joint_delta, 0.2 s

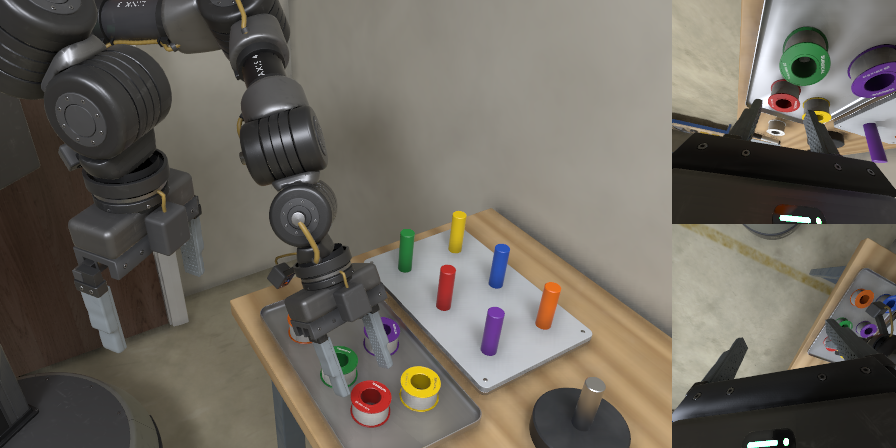R joints 137 -7 -144 86 -31 50 -172, 557 -46 958, 0 0 -100, 0 100 0, 110. L joints 100 13 -120 74 -42 -3 131, 720 93 791, 47 -22 -86, 42 91 0, 59. Torso joints 581. Camera 916 -373 1366, -36 73 -58, 90 44 0

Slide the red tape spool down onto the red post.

R500500500499500501500500 L500495484498514503506500
